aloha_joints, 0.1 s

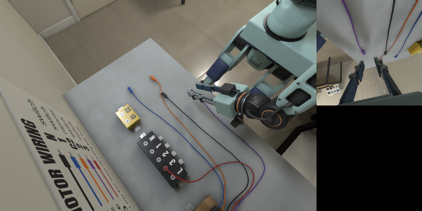R joints -27 43 -2 123 -58 56 -14, 394 -52 65, 5 -78 -63, 100 4 3, 38. Torso joints 355. Camera 691 84 620, -24 -31 -92, -76 65 -2
[-0.472, 0.744, -0.033, 2.152, -1.016, 0.983, -0.246, 0.27, 0.355]

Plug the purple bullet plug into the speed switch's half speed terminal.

[-0.513, 0.804, -0.042, 2.160, -1.042, 1.011, -0.204, 0.27, 0.355]
